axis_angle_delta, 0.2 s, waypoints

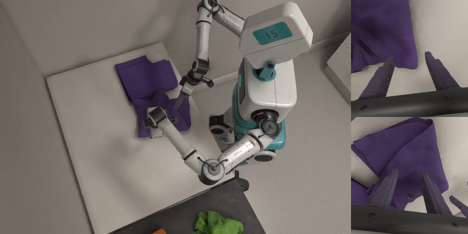R 423 38 916, 32 22 -92, 25 92 31, 48. L 537 192 909, 13 -22 -97, -26 93 -25, 64. Base. Camera 451 808 2243, -2 -46 -89, -100 -8 6

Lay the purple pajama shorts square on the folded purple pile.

right position: -1.4 3.5 -0.7; rotation: -0.67 0.03 0.74 16.5; gripper: 5.4
left position: 2.2 -0.8 -1.3; rotation: 0.84 0.55 -0.01 1.8; gripper: 6.1
base: 0.0 0.0 0.0
